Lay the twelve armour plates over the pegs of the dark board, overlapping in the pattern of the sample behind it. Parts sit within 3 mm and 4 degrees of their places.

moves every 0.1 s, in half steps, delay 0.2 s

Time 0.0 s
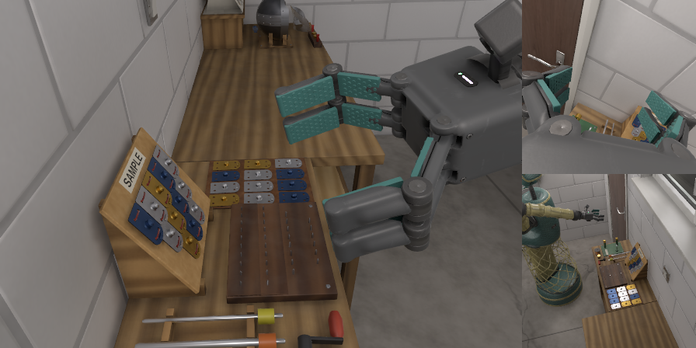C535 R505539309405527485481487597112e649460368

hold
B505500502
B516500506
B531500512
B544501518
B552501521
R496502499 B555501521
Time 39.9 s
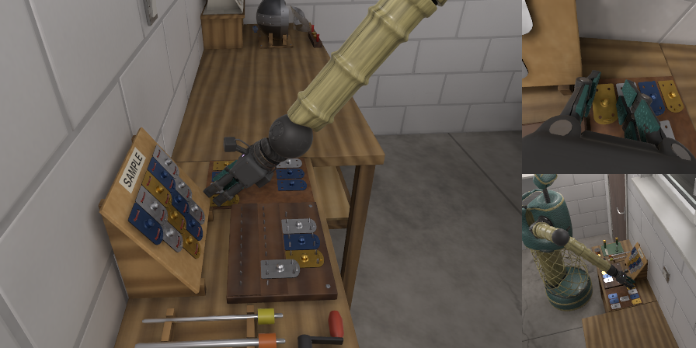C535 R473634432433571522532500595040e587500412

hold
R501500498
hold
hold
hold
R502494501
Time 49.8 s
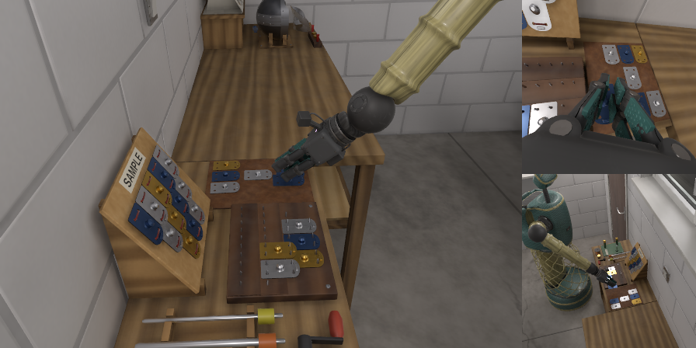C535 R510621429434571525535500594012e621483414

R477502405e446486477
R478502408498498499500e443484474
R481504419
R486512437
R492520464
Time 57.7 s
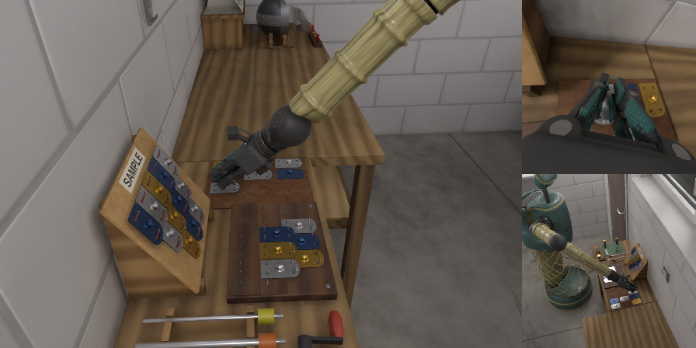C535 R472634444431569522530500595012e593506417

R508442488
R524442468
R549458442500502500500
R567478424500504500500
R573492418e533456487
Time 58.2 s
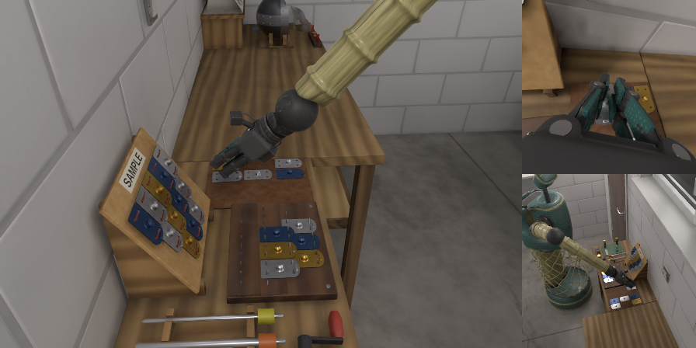C535 R476623440431569522530500595012e596496414

R571500417501502498500e530464490
R572502415e531472493
R568504422498502499500e530482499
R558510434e523492501
R539516453e511502505
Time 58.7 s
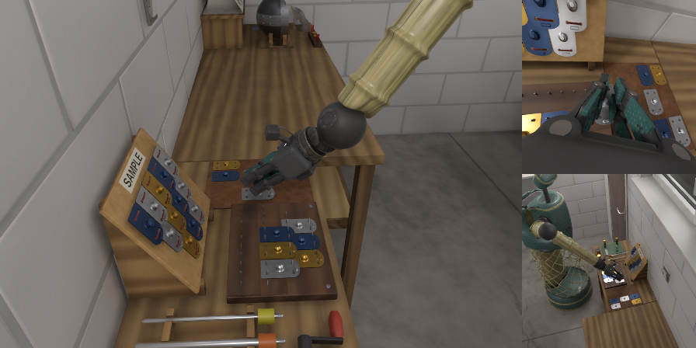C535 R495621418431569524532499595012e605485411

R520524475e501514509
R507524490e497518511
R503518497e496516507
R500508500e499510504
Re499506502
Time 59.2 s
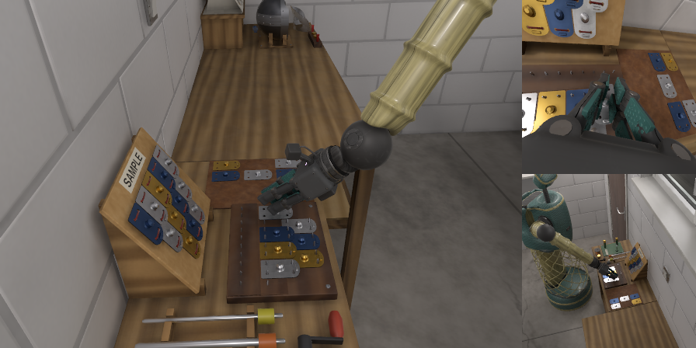C535 R503626409432569524533500594012e608486413

hold
hold
hold
R499502498
R499504498
R498508499
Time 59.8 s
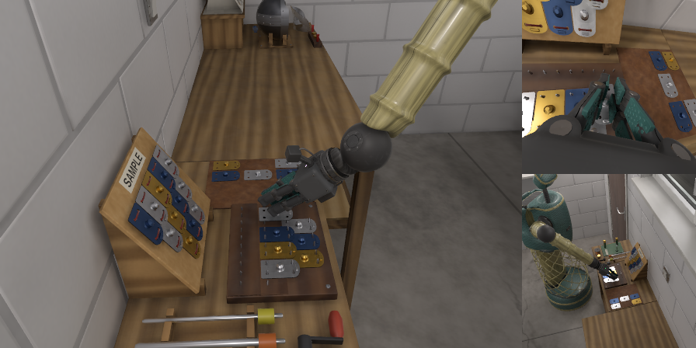C535 R503627409432569524533500594012e608487413

R500510500
R501510498
R501510498
R500508500
R500506500
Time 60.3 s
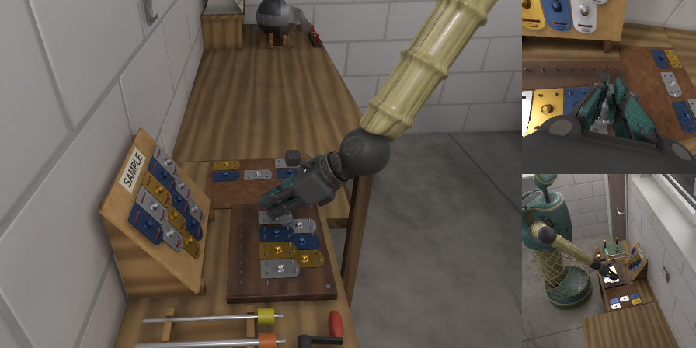C535 R502629409432569524533500594012e607489414

hold
hold
hold
R501500498500502500528
hold
hold
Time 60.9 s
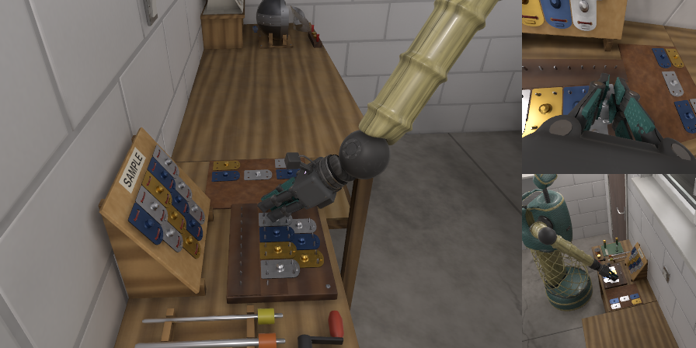C535 R502630409432569524533500594012e607491415

hold
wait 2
R498492499
R498480499
R503468511
R509460532
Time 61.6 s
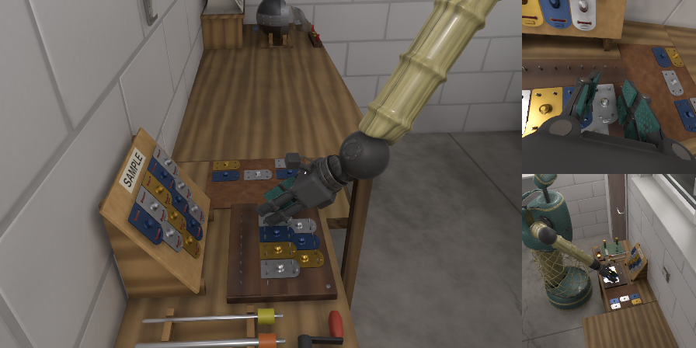C535 R502630409432569524534500594040e607490415

R515466561501500498500
R519482589e546492506
R520494604499500498500e548506515
R523498609499500498500e547514518
R525498610501500498500
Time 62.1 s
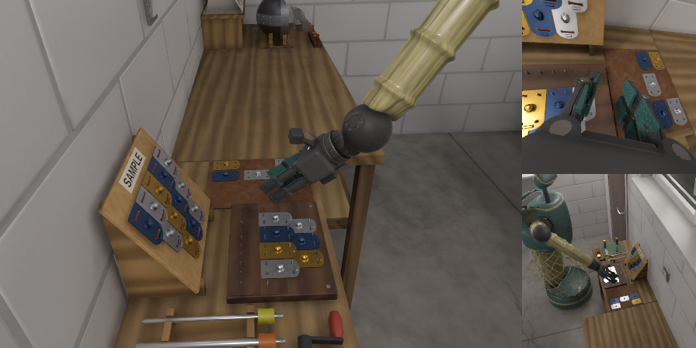C535 R505622421432569524534500594040e616485414

R526500608501500498500
R521506596499500498500
R517516581
R513524554501502498500
R505526525
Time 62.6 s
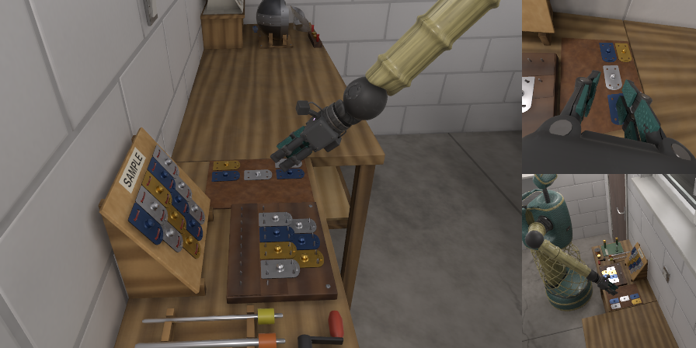C535 R512623450434571523533501594040e628491419

R501524504
R500516500
R500508500
hold
hold
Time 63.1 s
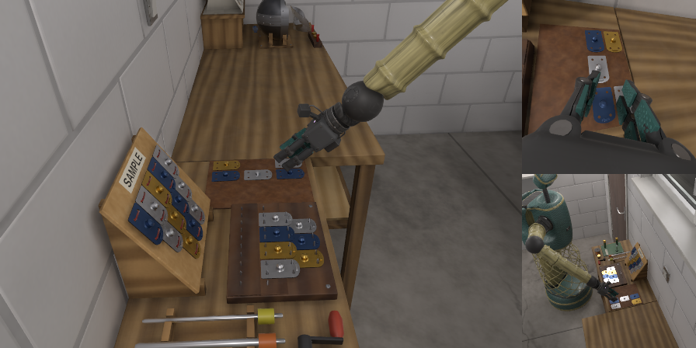C535 R513629458434572523534500594040e629498423

R499500498
hold
R501500498
hold
hold
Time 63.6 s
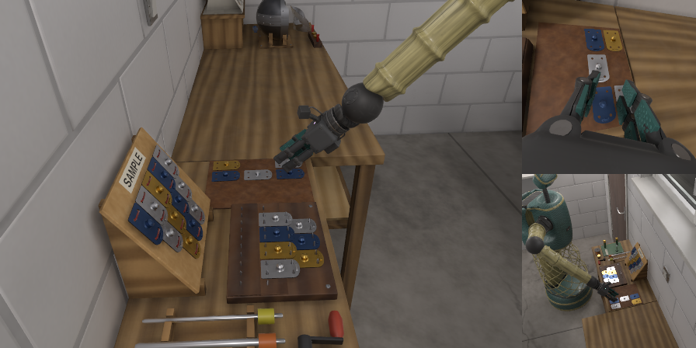C535 R513630458434572524534500594040e629499423

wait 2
R501496498
hold
R498498499
R498500499
hold
R501506498
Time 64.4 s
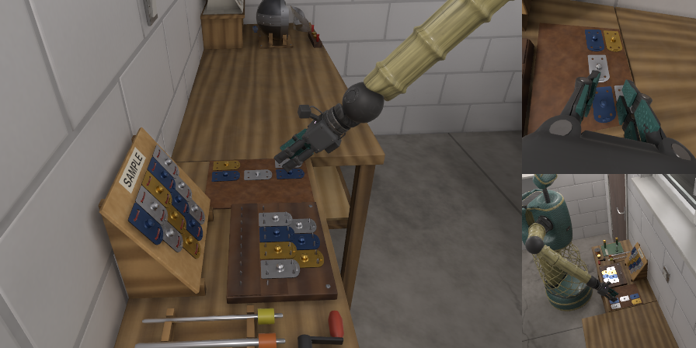C535 R513629457434572524534500594040e629498423

R500512500
R500516500
R500516500
R499512498
R499508498
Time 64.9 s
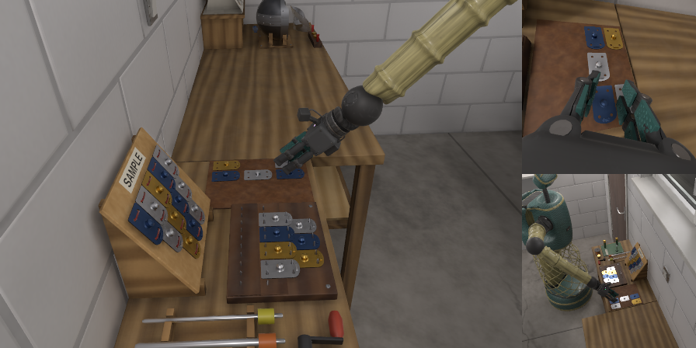C535 R513632458434572524534500594040e629500424

hold
hold
hold
R500498500500498500460
hold
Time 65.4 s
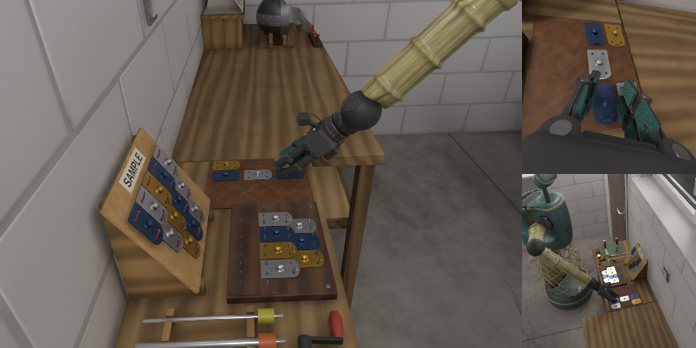C535 R513634458434572524534500594040e629502424

hold
R501500498
hold
hold
R500492500
R500480500
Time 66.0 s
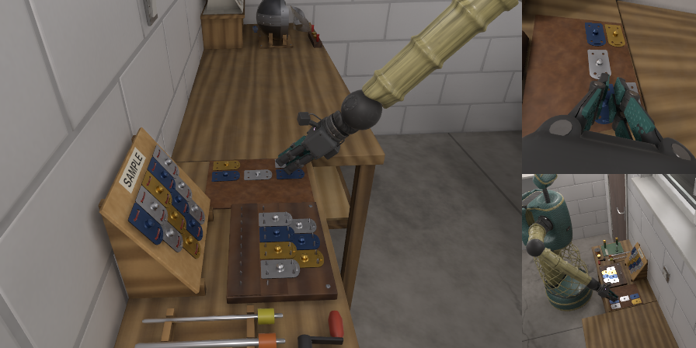C535 R513634458434572523533500594012e629502425

R498462493
R496442484
R489440461
R482456428e469440465
R475478403e454450467
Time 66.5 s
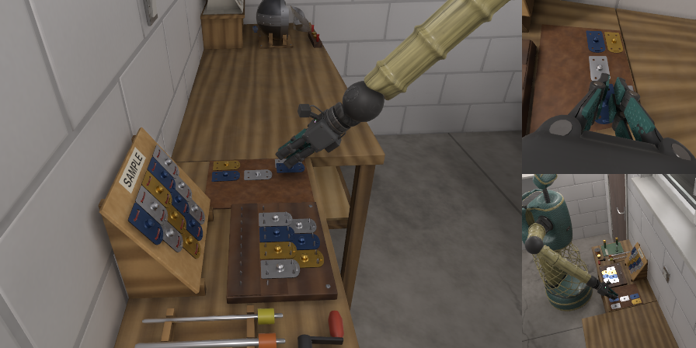C535 R513627457434571523533500594012e630496422

R474492394e449462470
R474498394e447470474
R474500394500500500500e445476475
R472500393e444478472
R472500391e440480469
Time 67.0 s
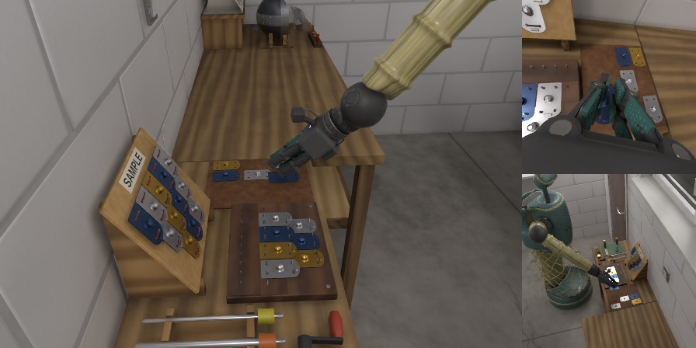C535 R507621433434572523533500594012e619484414

R474500392e438480469
R474498394e435482466
R476500394e434486463
R474502394e431488460
R474500394e429490458
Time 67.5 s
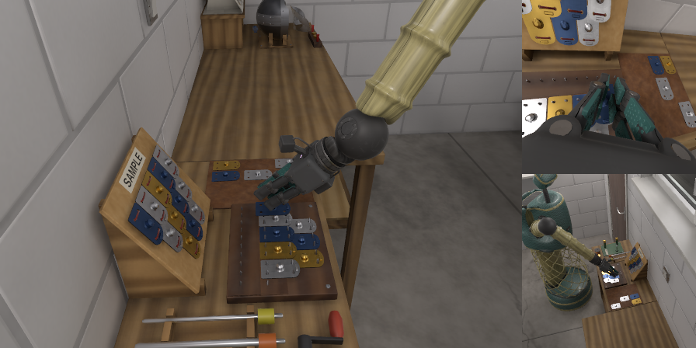C535 R500620405434572524533500594012e602478405

R474500394e428490455
R477502403e434494457
R481508417e440502463
R486516442e454512478
R492522470e470520495
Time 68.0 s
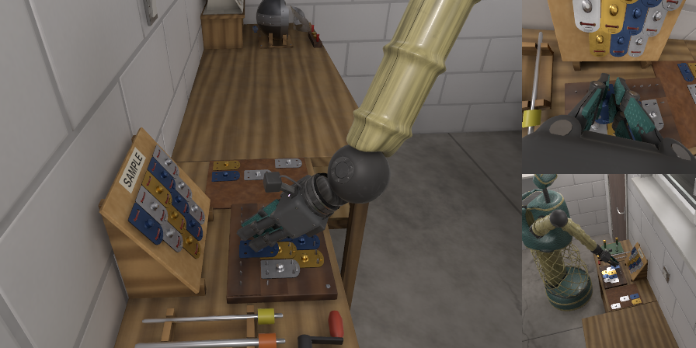C535 R493621377434572524534499594012e583475393

R497520489e484520505
R499516498e491516508
R500508500e496510505
R500504500e499504502
Re500502500
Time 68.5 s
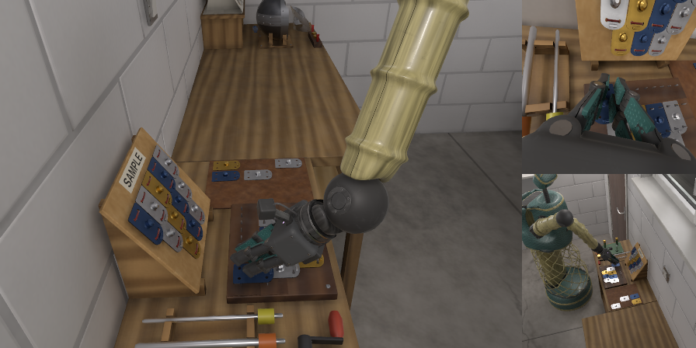C535 R491626369434572524533500594012e575479391

hold
hold
R502500499
R504502499
R502506499
R500510500
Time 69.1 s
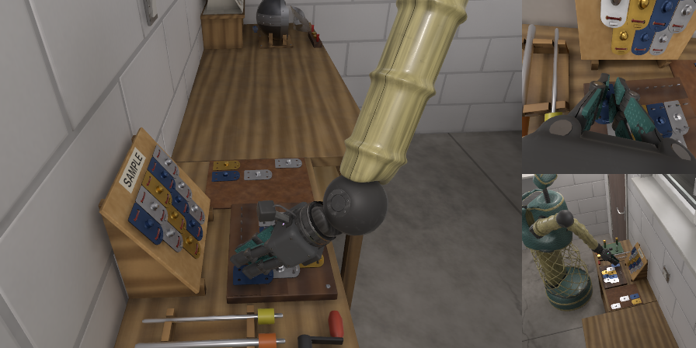C535 R491626369434572523533500594012e575479392

R500510500
R500508500
R500506500
R500506500
hold
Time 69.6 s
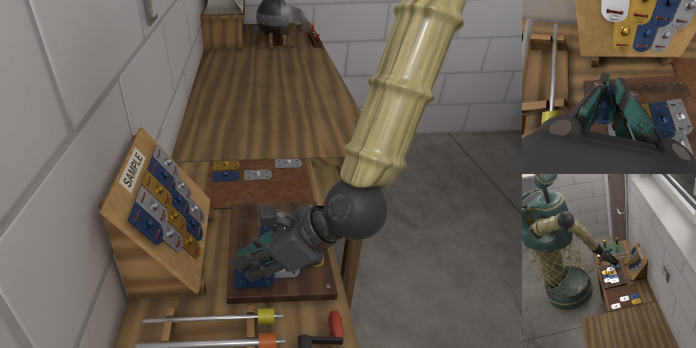C535 R491628369434572523533500594012e574482393

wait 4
R500502500
hold
hold
R500502500500500500528
hold
hold
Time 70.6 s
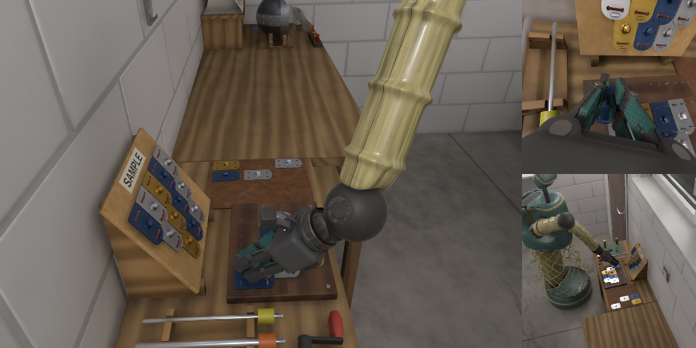C535 R491629369434572523533500594012e574483393

hold
R501492498
R500480500
R500468515e521472492
R501466538e535470500
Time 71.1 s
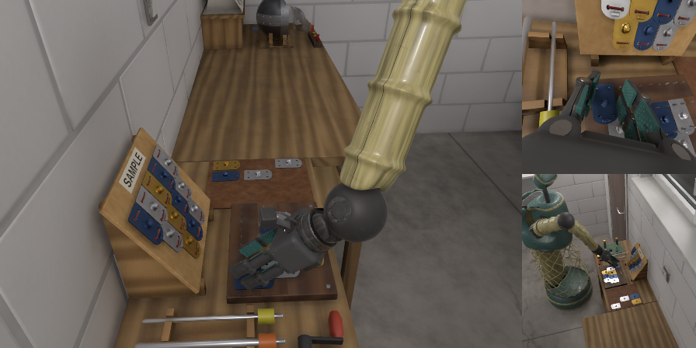C535 R492629369434572523533500594040e574482393

R502474568e549482519
R500486596e557496534
R499496613499500502500e558510543
R501498615e558516543
R501498613
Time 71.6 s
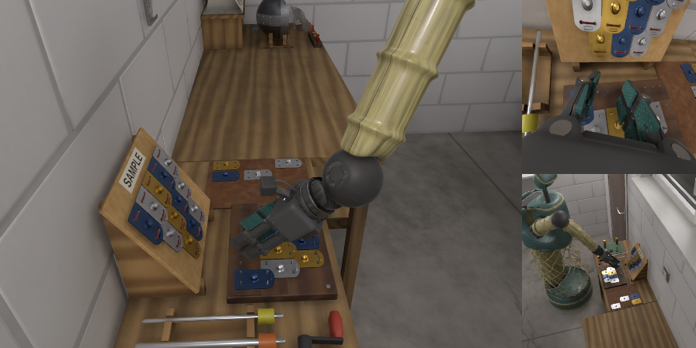C535 R492622382434572523533500594040e584477396

R502498611502502501500
R502498611
R501500613
R501498613
R501498613501500502500e538530533
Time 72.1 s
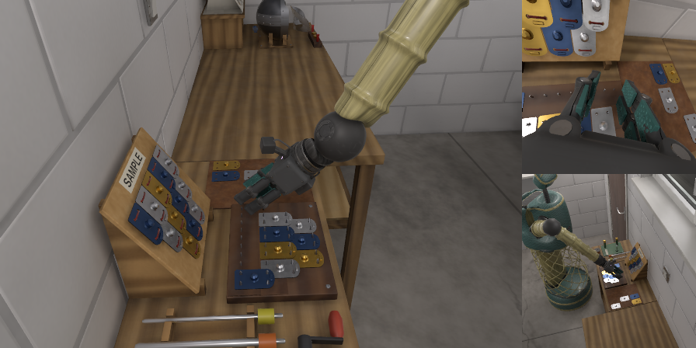C535 R492622413434571524534500594040e599482407

R501498613
R502500611
R502504603
R502512584
R502520557
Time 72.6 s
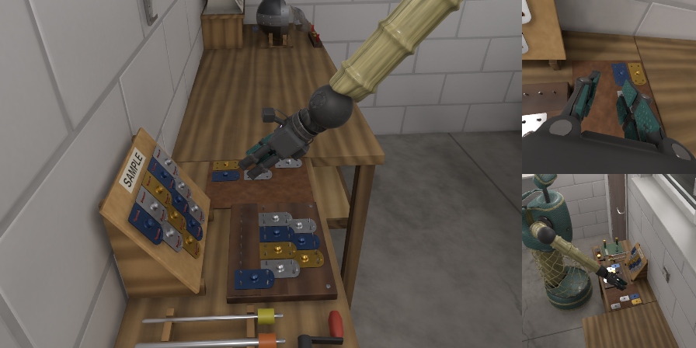C535 R493623444433570524533500594040e609491416

R500524529
R500524508
R498516499
R499508498
hold
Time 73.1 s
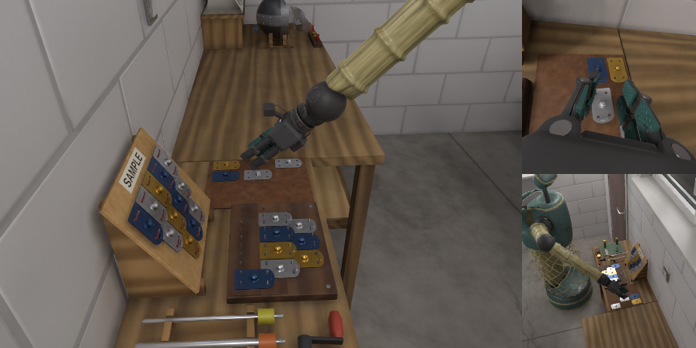C535 R493628457433570524533500594040e612500421

R501500498
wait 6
R499498498
hold
hold
hold
R500508500
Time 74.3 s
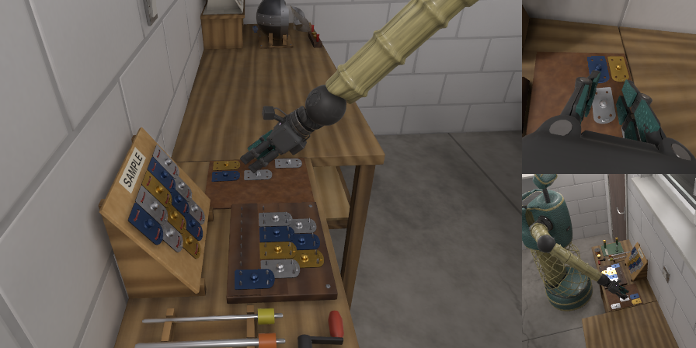C535 R493629457433570524534500594040e611501421

R498516499
R498520499
R498518499
R501514498
R501508498
hold
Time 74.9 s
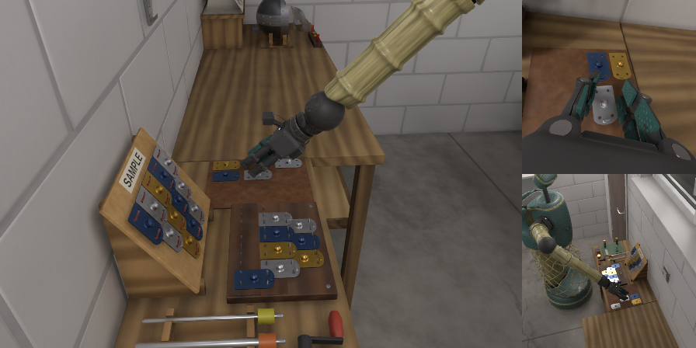C535 R492633457433570524534500594040e611504422

hold
hold
R501500498500500500460
hold
hold
hold
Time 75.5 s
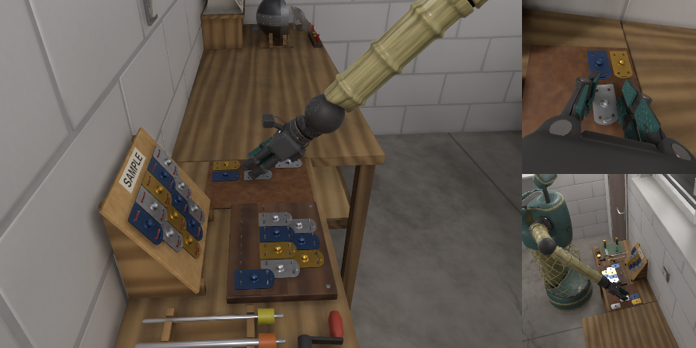C535 R493634457433570524534500594038e611505423

hold
hold
R500492500
R500480500
R499462496
R500442487
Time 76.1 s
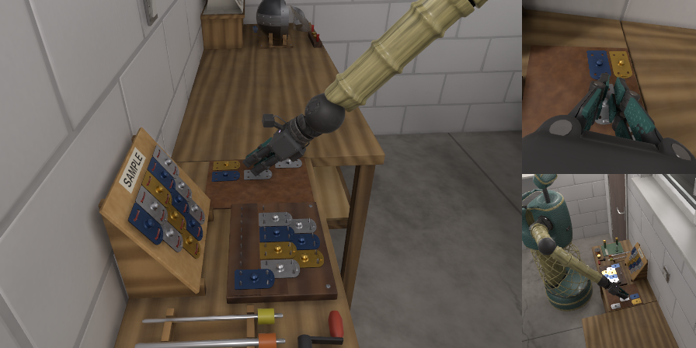C535 R493633457433570524534500594012e611505423

R498440464
R499454429e484438464
R497476405e475446465
R498490397e472458468
R497498394e471468472
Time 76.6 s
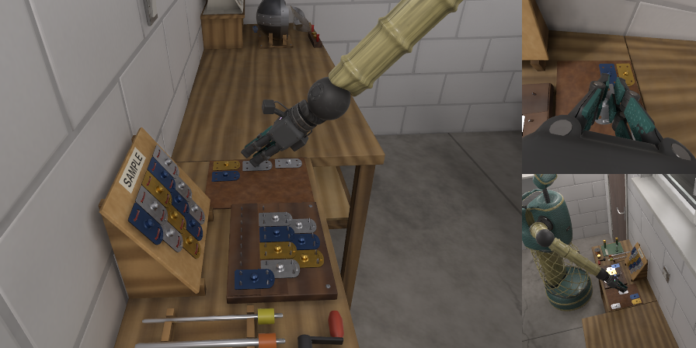C535 R493621447433570524534500594012e611493417

R497502393e468474474
R497500393e466474473
R499498393e463476472
R498500395e461478471
R498500395e459482469
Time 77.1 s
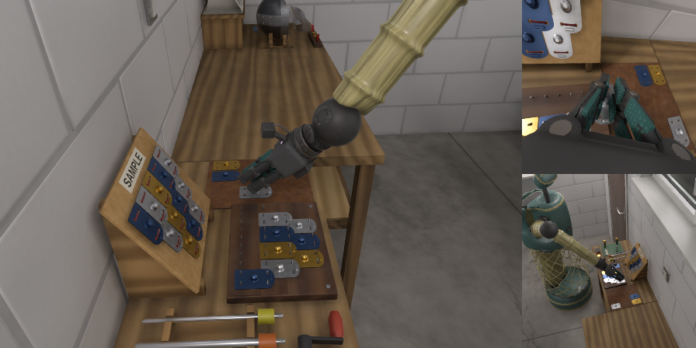C535 R492621419433570524534500594012e603483409

R498502395e455484468
R498500395e452484465
R499502401e451490468
R500510418e456498474
R498516443
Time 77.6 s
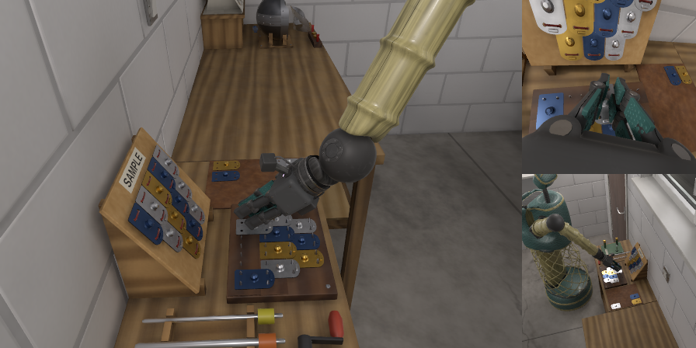C535 R492621391433570524534500594012e591478400

R499522470
R499520489
R501516496
R500508500
hold
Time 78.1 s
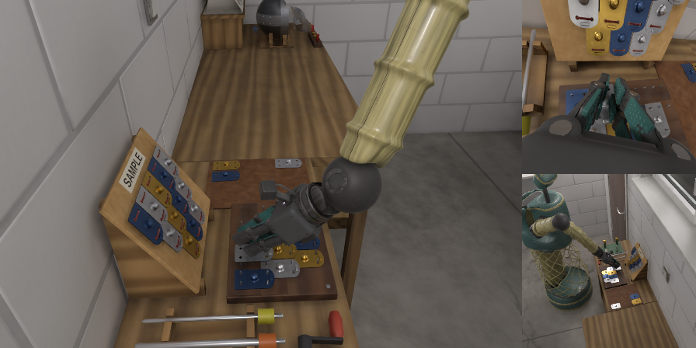C535 R491625380433570524534500594012e582480397

R500500500
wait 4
R500502500
hold
hold
hold
R500502500
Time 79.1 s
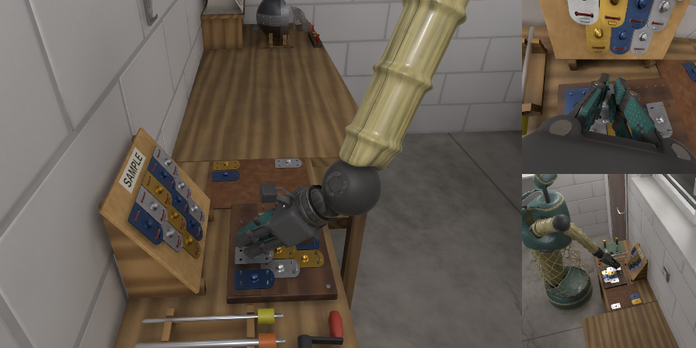C535 R491627380433570524534500594012e582482398

R500504500
R500508500
R500510500
R500510500
R500508500
R501506498
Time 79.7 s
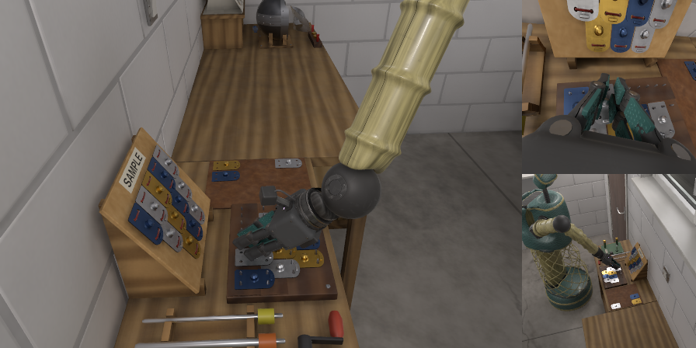C535 R491628381433570524534500594012e581484399

R501504498
R500502500
R500502500
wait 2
R500502500500500500528
hold
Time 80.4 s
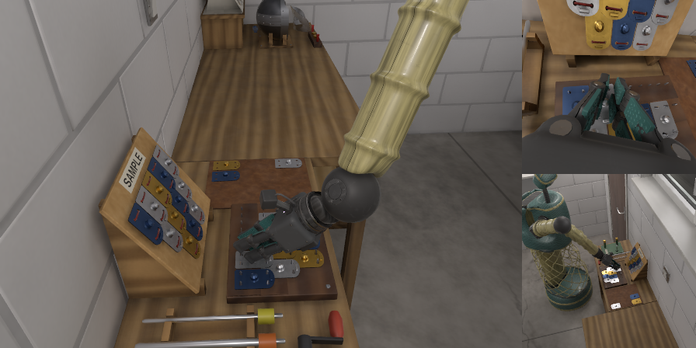C535 R491630381433570524534500594012e581485400

hold
hold
hold
hold
R501494498
R501482498e503480489
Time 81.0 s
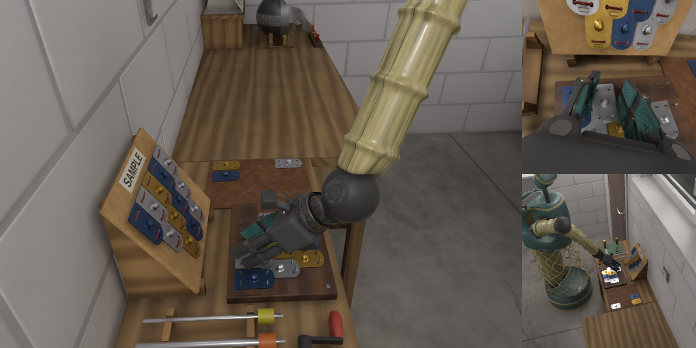C535 R491630381433570524534500594040e581485400

R497470510e512470487
R491462531e525470493
R487470557e534480506
R481482582e537496517
R479494598e534512527
